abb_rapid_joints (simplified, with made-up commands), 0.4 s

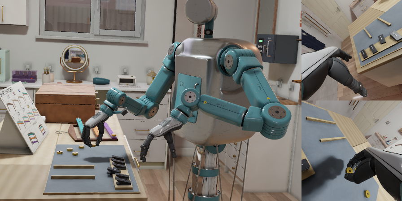R joints 24 17 -34 105 6 -80 32, 486 -130 65, 0 0 -100, 100 9 0, 17, tips 15 30 124, 24 62 125, 7 64 125. L joints 3 57 -17 135 28 -76 46, 380 291 125, 0 0 -100, -100 0 0, 96, tips 15 12 123, 21 -106 124, 4 -106 125. Torso joints 410. Base. Camera 983 1526 530, -41 -90 -15, -91 41 5
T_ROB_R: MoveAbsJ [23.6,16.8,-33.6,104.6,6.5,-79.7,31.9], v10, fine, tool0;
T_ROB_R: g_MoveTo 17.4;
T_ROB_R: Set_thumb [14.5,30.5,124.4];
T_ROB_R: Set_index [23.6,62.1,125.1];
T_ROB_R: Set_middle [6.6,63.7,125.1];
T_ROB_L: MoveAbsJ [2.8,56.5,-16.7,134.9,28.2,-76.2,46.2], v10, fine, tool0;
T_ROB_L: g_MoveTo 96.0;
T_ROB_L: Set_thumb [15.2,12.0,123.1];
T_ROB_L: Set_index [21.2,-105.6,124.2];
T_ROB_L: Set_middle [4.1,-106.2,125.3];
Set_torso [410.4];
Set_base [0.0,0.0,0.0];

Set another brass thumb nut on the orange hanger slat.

T_ROB_R: MoveAbsJ [23.9,19.9,-30.4,111.6,10.3,-85.4,30.5], v100, fine, tool0;
T_ROB_R: g_MoveTo 2.8;
T_ROB_R: Set_thumb [15.0,39.4,122.2];
T_ROB_R: Set_index [23.0,58.6,124.2];
T_ROB_R: Set_middle [6.2,59.2,123.7];
T_ROB_L: MoveAbsJ [2.8,56.5,-16.7,135.0,28.2,-76.3,46.2], v10, fine, tool0;
Set_base [0.0,0.1,0.0];
